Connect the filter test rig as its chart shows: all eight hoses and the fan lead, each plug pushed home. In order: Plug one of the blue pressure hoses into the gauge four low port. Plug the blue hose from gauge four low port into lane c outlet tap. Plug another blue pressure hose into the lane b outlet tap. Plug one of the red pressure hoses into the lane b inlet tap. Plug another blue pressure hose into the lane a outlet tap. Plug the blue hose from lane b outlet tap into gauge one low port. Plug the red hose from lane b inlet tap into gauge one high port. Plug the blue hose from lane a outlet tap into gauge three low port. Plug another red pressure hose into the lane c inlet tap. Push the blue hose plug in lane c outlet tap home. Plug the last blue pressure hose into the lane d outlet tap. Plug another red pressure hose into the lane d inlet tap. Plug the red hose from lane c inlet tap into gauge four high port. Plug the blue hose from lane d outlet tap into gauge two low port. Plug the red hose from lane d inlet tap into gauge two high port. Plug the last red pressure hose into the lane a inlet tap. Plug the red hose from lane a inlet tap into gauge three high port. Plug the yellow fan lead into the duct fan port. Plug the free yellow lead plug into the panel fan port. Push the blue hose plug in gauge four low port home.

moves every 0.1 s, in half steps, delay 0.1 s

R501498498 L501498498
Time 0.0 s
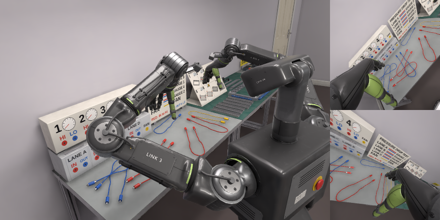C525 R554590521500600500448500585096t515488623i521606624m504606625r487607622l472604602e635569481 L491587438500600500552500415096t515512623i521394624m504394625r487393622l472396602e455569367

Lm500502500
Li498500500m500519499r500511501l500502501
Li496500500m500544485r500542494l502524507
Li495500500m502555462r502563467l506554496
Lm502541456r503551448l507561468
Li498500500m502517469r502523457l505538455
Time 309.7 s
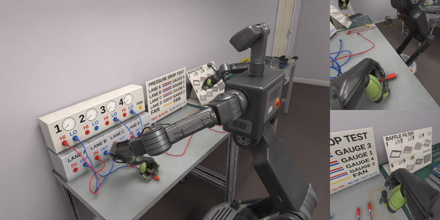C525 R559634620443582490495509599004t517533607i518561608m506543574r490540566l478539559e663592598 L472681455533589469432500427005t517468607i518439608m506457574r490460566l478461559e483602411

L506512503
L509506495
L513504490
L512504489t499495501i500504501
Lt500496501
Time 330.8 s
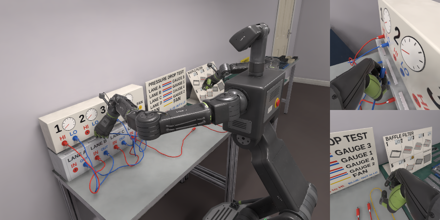C525 R559634620443582490495509599004t517533607i518561608m506543574r490540566l478539559e664592598 L409641495481585548565474572000t517458605i519448607m506455563r490457556l478458551e476594426

hold
hold
hold
hold
hold
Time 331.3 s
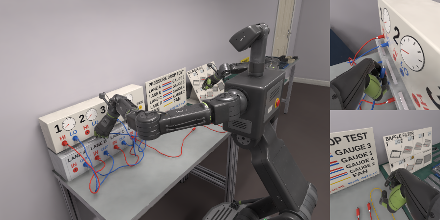C525 R559634620443582490495509599004t517533607i518561608m506543574r490540566l478539559e664592598 L408641495480585548565474572000t517458605i520448607m506455563r490457556l478458551e476594426

hold
L503498500
hold
hold
hold
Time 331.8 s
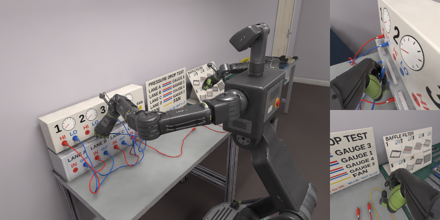C525 R559634620443582490495509599004t517533607i518561608m506543574r490540566l478539559e664592598 L409641496480585548565474572000t517458605i520448607m506455563r490457556l478458551e476594426

L515498483499504501500
L531502466499508501500
L544506448497514503500
L553510436496522504500
L554518435496528504500t501495498i501505497
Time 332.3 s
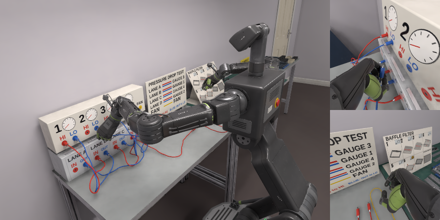C525 R559634620443582490495509599004t517533607i518561608m506543574r490540566l478539559e664592598 L418643486484586548573478565000t517458605i520448607m506455563r490457556l478458551e481594412

L551524441496532504500t501494497i501506496
L545528446496538504500t501495498i501505497
L541532450496542504500t501496498
L540534454497544506500t501495498i500505497
L538532459497546506500
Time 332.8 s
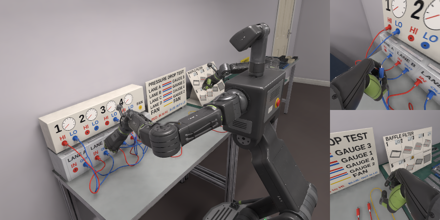C525 R559634620443582490495509599004t517533607i518561608m506543574r490540566l478539559e663592598 L429651473495588548590483540000t518458605i520448607m506455563r490457556l478458551e494592393

L536532463498548504500t501494497i500506496
L535534467498550504500t501495498i501505497
L535532470498550504500t501494497i501506496
L533530474500550506500t501495498i501505497
L533528477500550506500t501496498e517496484
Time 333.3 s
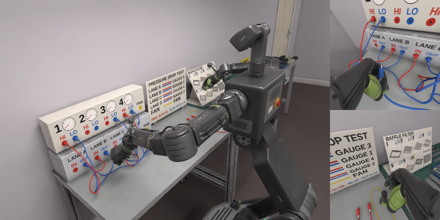C525 R559634620443582490495509599004t517533607i518561608m506543574r490540566l478539559e663592598 L440660464513589545599488495000t517458605i519448607m506455563r490457556l478458551e503588385

L533526480500548506500
L532522484503546506500t501495498
L533522485501546504500
L533520488501548504500
L536520491501552504500t501494497i501506496
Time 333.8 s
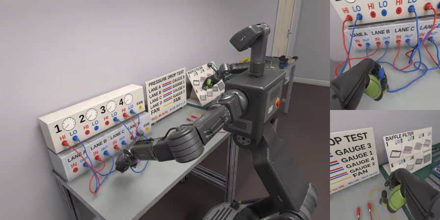C525 R559634620443582490495509599004t517533607i518561608m506543574r490540566l478539559e663592598 L449667459527589537588493454000t517458605i519448608m506455563r490457556l478458551e505589383

L537518495504552504500t501493496i501508495
L527510499503534503500t502491495
Lt502490495i502510494
Lt502489494i499510494
Lt502489493i499510493
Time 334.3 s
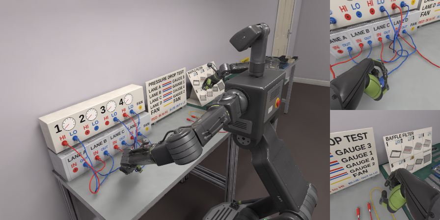C525 R559634620443582490495509599004t517533607i518561608m506543574r490540566l478539559e663592598 L455671458534589529571496430000t517458606i520449607m506454563r490457556l478458551e504590384

Lt503488493i502511492
hold
L508502500501508501500
L518506499501520501500
L528510501503534500500
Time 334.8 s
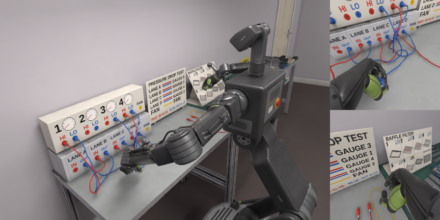C525 R559634620443582490495509599004t517533607i518561608m506543574r490540566l478539559e663592598 L456671458535589528568496427000t517457606i520448608m506454563r490457556l478458551e504591384

L537516501503546500500
L544518503504554502500
L547516506503554500500
L546514508503554500500
L546512511501554501500
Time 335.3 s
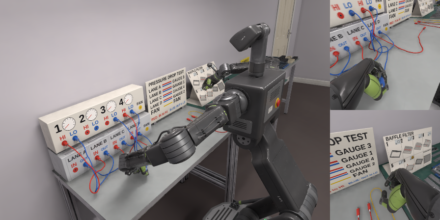C525 R559634620443582490495509599004t517533607i518561608m506543574r490540566l478539559e663592598 L467676458544589512529499404000t517457606i520448608m506454563r490457556l478458551e498593390

L548510513500554500500
L546510514500554500500
L543508514500554500500
L543508517500554500500t502489493i501511493
L542506515500552500500m500500499r500499499l500499499
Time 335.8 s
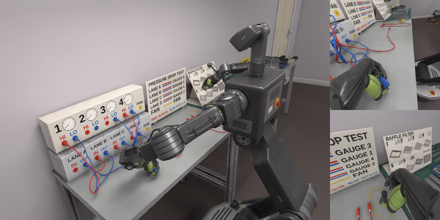C525 R559634620443582490495509599004t517533607i518561608m506543574r490540566l478539559e663592598 L479679461544589490478500402000t517457606i520448608m506455563r490457556l478458551e490596399

L538504514500550500500e472506540
L529502511500538500500
L521500508500526500500l500501500
L513500502499514499500m500500501r500500501
L506500500
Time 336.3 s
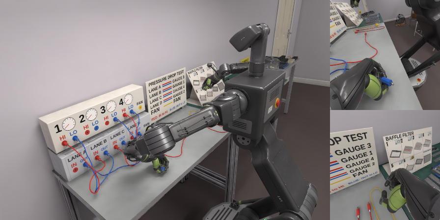C525 R559634620443582490495509599004t517533607i518561608m506543574r490540566l478539559e663592598 L487681464538589475445500417000t517457606i520448608m506455562r490457555l478458550e485597406

L503500500500500500500l501500501
hold
hold
L501500499500506500500
L501502499500512500500
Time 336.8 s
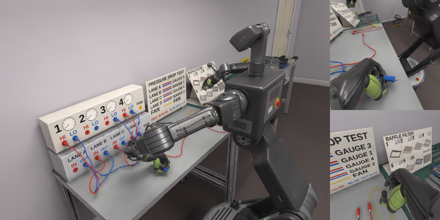C525 R559634620443582490495509599004t517533607i518561608m506543574r490540566l478539559e663592598 L487681464538589474444500417000t517457606i520448608m506454563r490457556l478458551e485597407

L501504499500514500500
L501506501500512500500t503489493
L501502499500508500500t502495496i501505495m500501503r500501501l500501501
L501500499t501506500i499493499m500501506r500501504l500501503
Lt501514502i498485500m500502509r500502505l501502507
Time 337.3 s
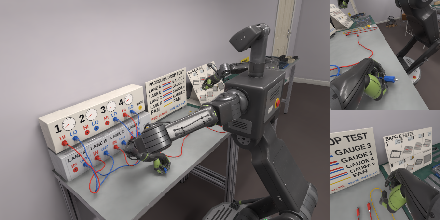C525 R559634620443582490495509599004t517533607i518561608m506543574r490540566l478539559e663592598 L487682464535589471435500424000t517458605i520448607m506455564r490457557l478459551e483598410

Lt500516502i497485501m500501508r500502508l501501505
Lm500500506l500500502
Lt499509501i498495500r500501503l500500502
Lr500500502
L501498499t499505500r500500501
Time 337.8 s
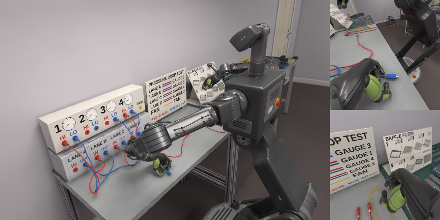C525 R559634620443582490495509599004t517533607i518561608m506543574r490540566l478539559e663592598 L487682464535589471435500424015t517474606i517432607m506456574r490460565l478460558e483598410

L501496499t500502500l501501501
L501490499t500495499i501505499m500500498r500500499l501500500
L500480497500506500500t501489498i502509497m500500497r500500497l501500497
L496472496500512500500t501486496i502512495m500500497
L496474496500516500500t500502501i499497501m500500502r500500501l500500502
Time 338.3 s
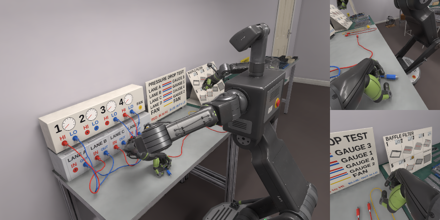C525 R559634620443582490495509599004t517533607i518561608m506543574r490540566l478539559e663592598 L487679463534589470433500426007t518469605i518437606m506456572r490460564l479461557e483597409

L493482496500520500500t499503502i499500503
L493492496500522500500t499504502
L493498496500518500500t500498501
L497498497500512500500t500499499i500501499
Lt501495498i501505498m500500498r500500498l500500498
